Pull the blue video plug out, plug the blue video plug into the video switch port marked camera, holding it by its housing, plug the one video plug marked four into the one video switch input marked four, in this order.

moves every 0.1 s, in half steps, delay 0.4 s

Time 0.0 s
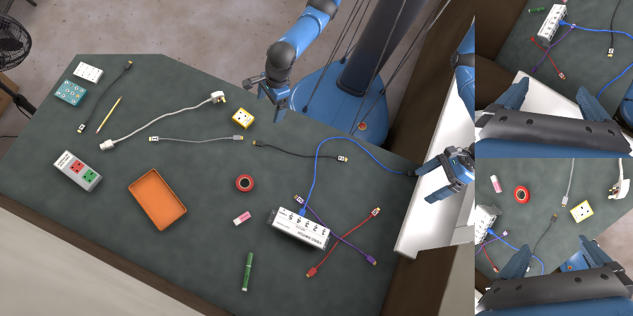C572 R524771384493598480455515588094e566744459 L636770318443576468507543590094e677748413

hold
B500497503
B502491509
B504482518
B505473527
L493498502 B507464536
B509456543
B511450550
B513445556
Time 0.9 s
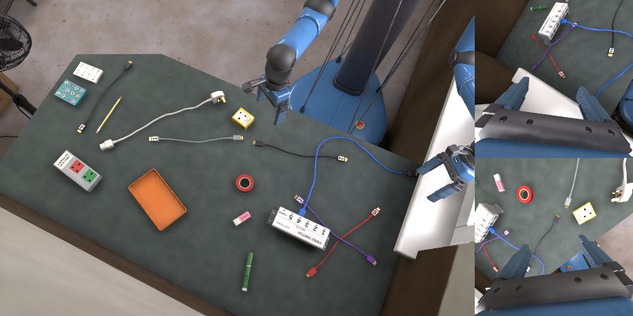C572 R524771380494598480451515586094e563744458 L638770320444576466503543590094e675748415

B514441561
B515437564
B515436566
B515435566
B515435566
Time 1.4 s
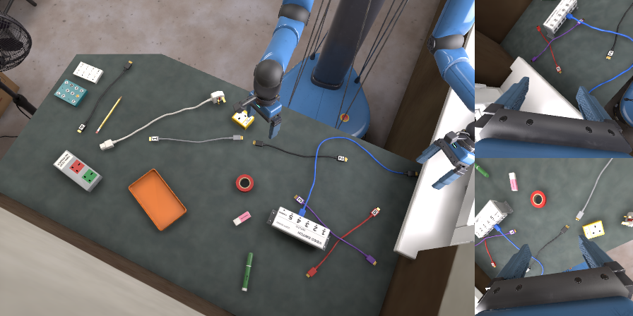C572 R517771367498598479436515575094e544744451 L641769329452576456487543589094e661748429

B515437564
B514440561
R503500499 B513444557
B511450551
B509457544
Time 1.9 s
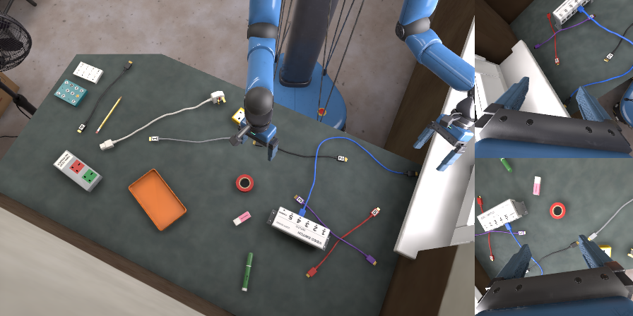C572 R514771347503598479419515556094e519744435 L644769342465576445465543583094e638748443

B508464537
B506471530
B503480521
B502489511
hold
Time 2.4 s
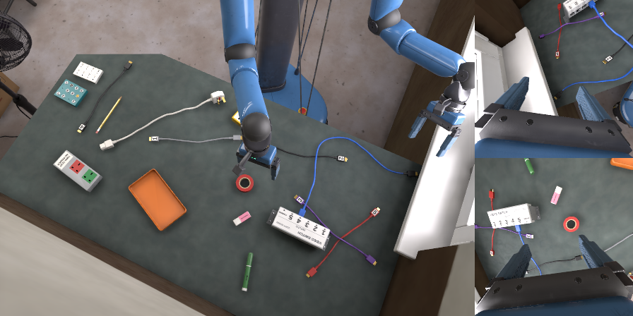C572 R515771332507598480410515541094e502744418 L643770351475576440450543575094e617748450

hold
hold
hold
hold
hold
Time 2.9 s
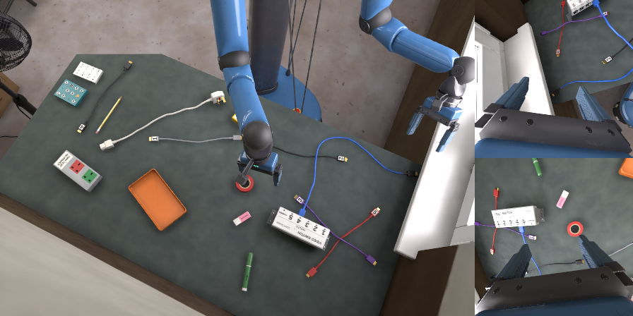C572 R516771327509598481407515534094e497744411 L643770354480576438445543571094e610748452

R487500496501506498500 L485500493499498502500
R475498492499514496496 L471500487501496504494
R462496488499520496500 L454502479501494509500
R447494483500528494492 L438502472501492511489
R433494481499534489500 L421504465500490513500
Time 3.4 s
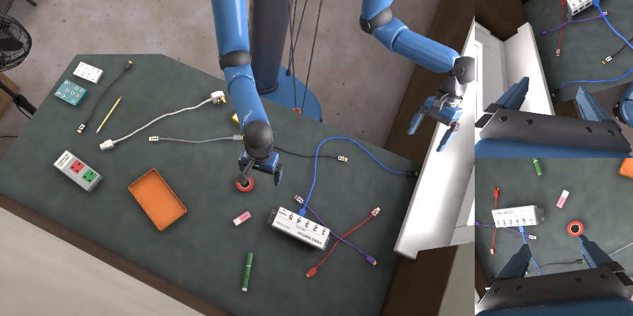C572 R516771327509598481407515534094e497744411 L643770354479576438445543571094e610748452

R422492482500538487495 L411502457502490515495
R417490482500542487500 L407502456501490517500
R417488484499542489497 L407502456501488517495
R418484489497542489500 L406504458501488517500
R416482493497542489496 L407502456499488516495
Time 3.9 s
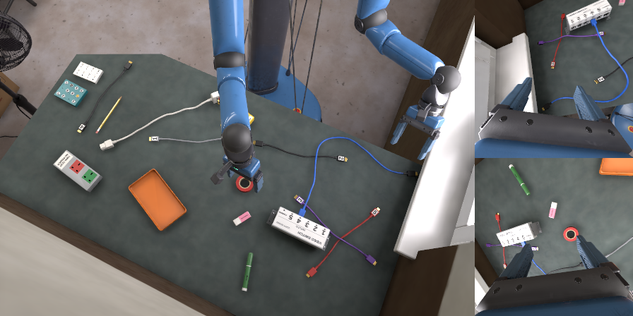C572 R504770323510597478419521554086e493743410 L629770347477575437437537568083e606749452

R415482496497542489500 L407502456501488517500
R414482500498542487496 L407502456501488517494
R413482502498540487500 L407502456501488517500
R415482505497540489497 L407502456501490517495
R413482508497542489500 L407502456499490516500
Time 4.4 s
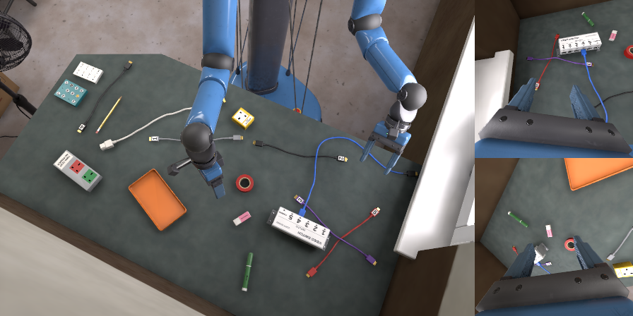C572 R481767319512595472449530581076e484742408 L603772335473572436424526560068e600748448

R415484511498542487496 L409502457499488516495
R415486515498540487500 L412500460502488515500
R416488520495540488497 L420500462502490513500
R420492521495540488500 L434502469500492513500
R426494521497536489500 L454500479500494508500
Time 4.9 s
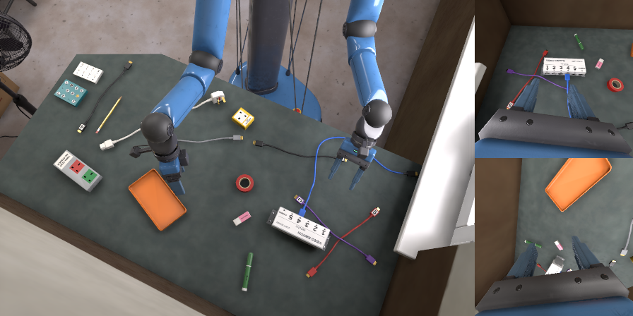C572 R454761321511593465494536593064e475741408 L574773321469567433414510551052e595746440

R441496519499528491500 L478498491499498504500
R460496515498520493500 L494500498499500502497
R481498509499512497500 L502500501500500500497
R495498503 L502498501500500500497
L502500501
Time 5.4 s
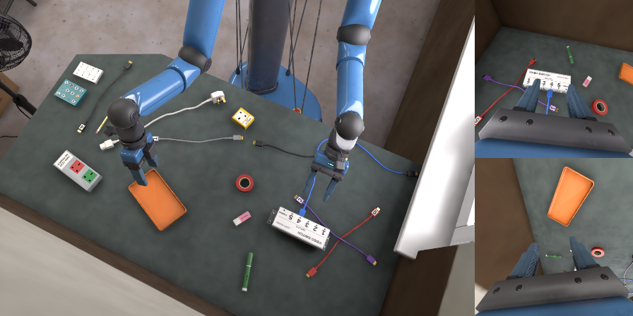C572 R432759326508591458532537587062e467741411 L556773313467565431410501544052e589742432

hold
L500500500
hold
hold
hold
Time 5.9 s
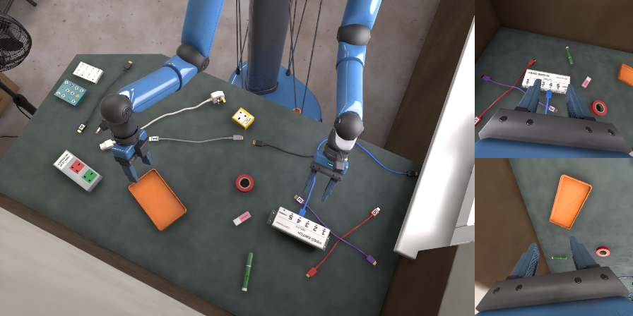C572 R428759328507590457539537584062e465741412 L556773313467564431410500544049e588742432

hold
L502498501
R502500501
L502500501
hold
R500498500
hold
R500502500 L500502500
R500514500e500514500 L500514500e500514500
R500528500e500532500 L500528500e500532500
R500542500e499542502 L500542500e500542500
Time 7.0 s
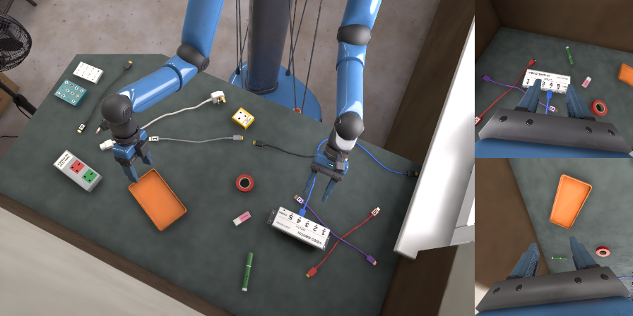C572 R429759327507590457539537584062e465741412 L556773313467564431410500544049e588742432

R500550500e501544504 L500550500e500542500
R500552500e503544505 L500552500e499542502
R500542500e501542503 L500544500e500540500
R501536503e500540500 L500536500e500540500
R501538503e500540500 L500536500e500540500
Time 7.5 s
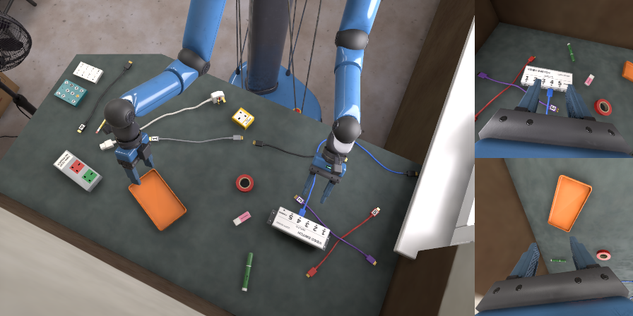C572 R429766327507590457539537584062e466746412 L556781313467564431410500544049e588748432

R500540500e500540500 L501538503e500540500
R500538500e500540500 L500538500e500540500
R500538500e500540500 L500538500e500540500
R500532500e498538499 L500532500e500540500
R500518500e497530497 L500518500e500532500
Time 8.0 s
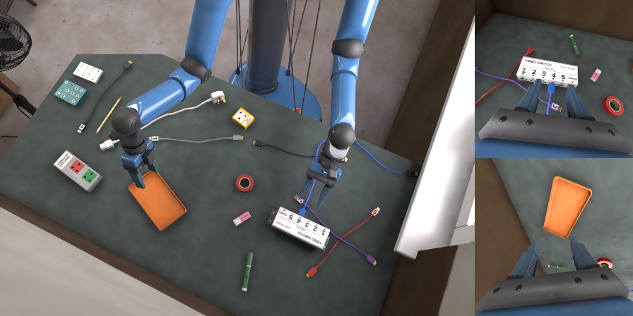C572 R429779328507590457539537584062e466758412 L556793313467564431410500544049e588759432

hold
hold
hold
hold
hold
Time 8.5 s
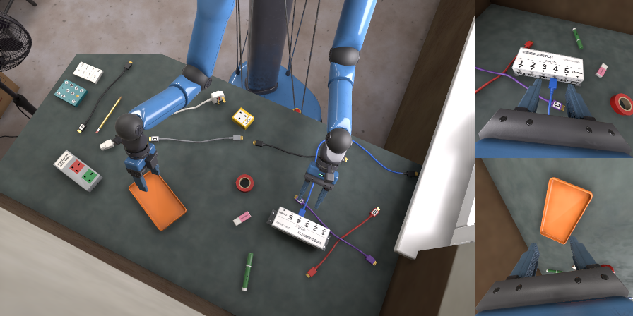C572 R429787327507590457539537584062e466768412 L556801312467564431410500544049e588770432

L497514495500500500497
L493526487
L489532482
L488534479500500500491
L491532482
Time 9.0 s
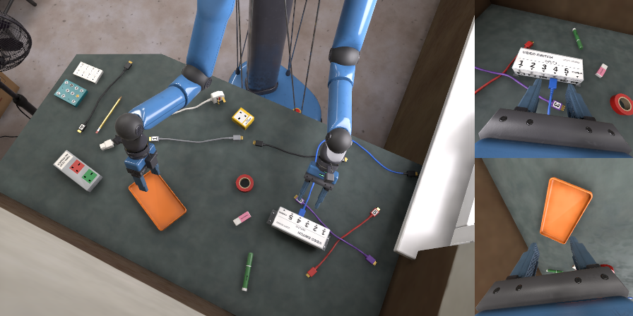C572 R429786327507590457539537584062e465768412 L556801312467564431410500544049e588770432

L492526485
L494520492
L495510494
L499504497
hold
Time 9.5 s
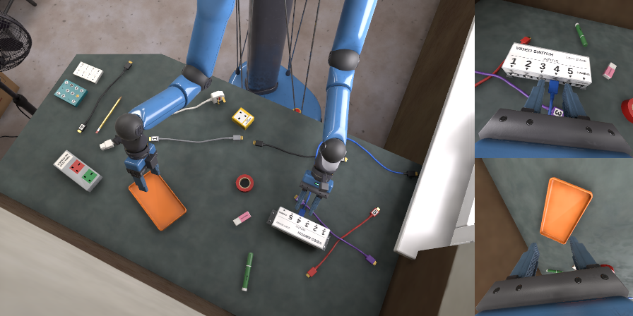C572 R429787327507590457539537584062e465769412 L553810307467564431410500544037e587767427

hold
L500500500500500500463
hold
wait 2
L499500502
hold
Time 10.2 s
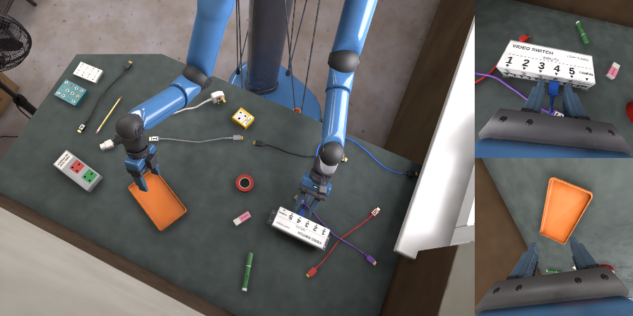C572 R429787327507590457539537584062e465768412 L552812306467564431410500544037e586766425

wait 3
L503500509
L507500517
L511500524
L511498531
L508500534
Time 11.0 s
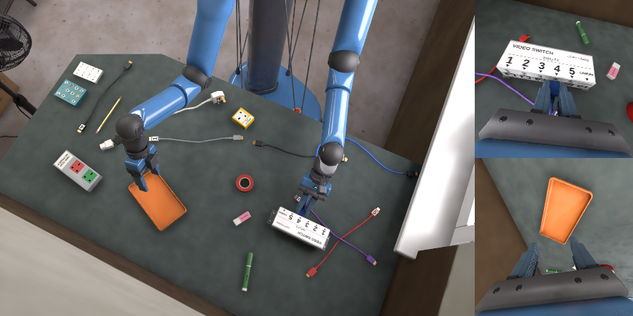C572 R429787327507590457539537584062e465768412 L552812306467564431410500543019e586766425

L496498526
L477500520
L464500516
L461500517
L463500518
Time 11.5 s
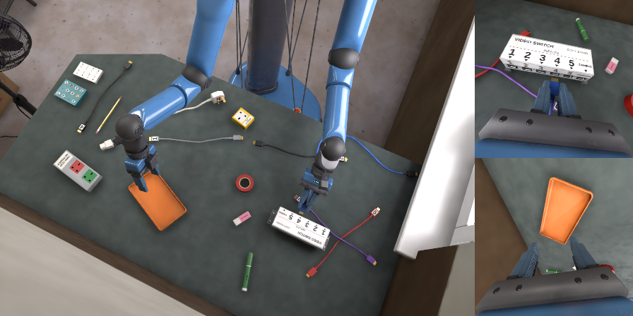C572 R429786327507590457539537584062e465768412 L554812311467564431410500544019e588769430

L471498514
L477498507
L482498498
L488500492
L493500489
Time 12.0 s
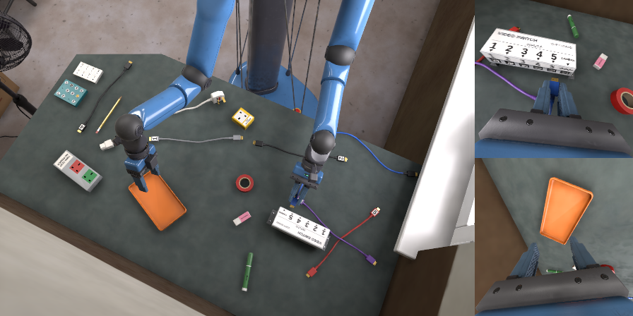C572 R429787327507590457539537584062e465769412 L545813316467564431410500544019e585771434

L496500492
L499498497
hold
L500498500
hold
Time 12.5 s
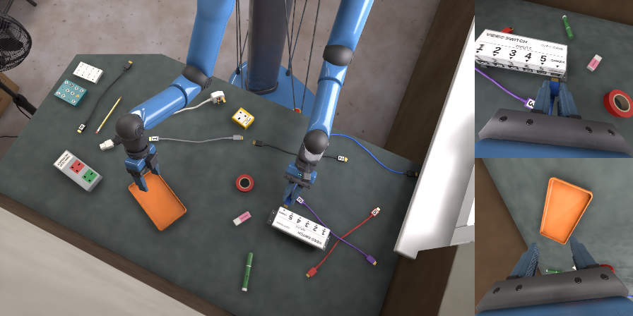C572 R429787327507590457539537584062e465769412 L541812316467564431410500544019e583770433

hold
L499500497
L497500495
L498498493
L497498495
L499500497
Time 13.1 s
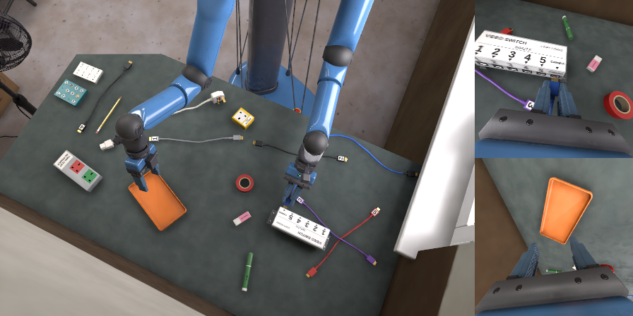C572 R429787327507590457539537584062e465769412 L541812315467564431410500544019e583770432

L497500495
L496500492
L495500490
L492500485
L491500481
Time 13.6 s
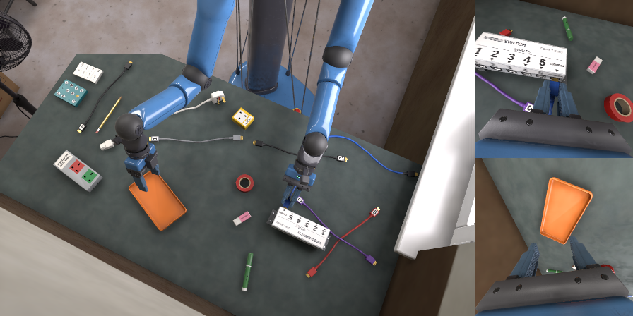C572 R429787327507590457539537584062e465769412 L540812314467564431410500544019e583769431

R499502497 L491500481
L490500478
hold
L491500482
hold
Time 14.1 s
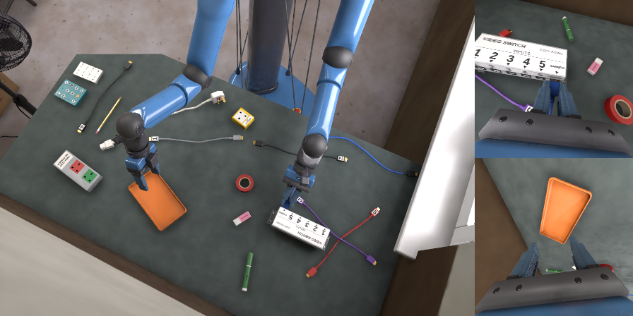C572 R429786328507590457538537584062e466768412 L540812313467565432410500544019e582768429

hold
L495500490
L497500495
L500500500
L501500503
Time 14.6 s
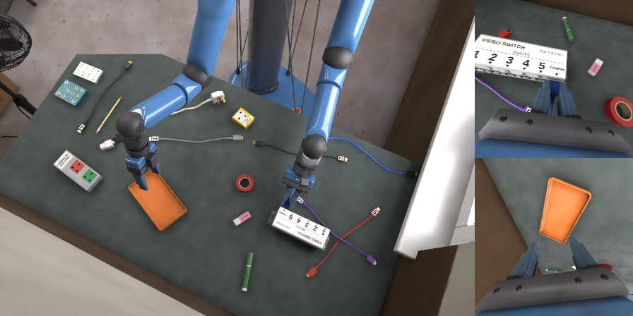C572 R429786328507590457538538584062e466769412 L539812312467565432410500543019e582767428

hold
L499498504
hold
hold
L501498504
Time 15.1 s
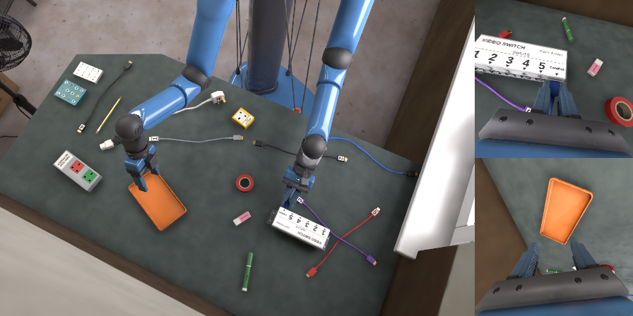C572 R428787327507590457539537584062e465769412 L539812312467565431410500543019e582768429

hold
L499498502
hold
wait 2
L501498503500500500517
hold
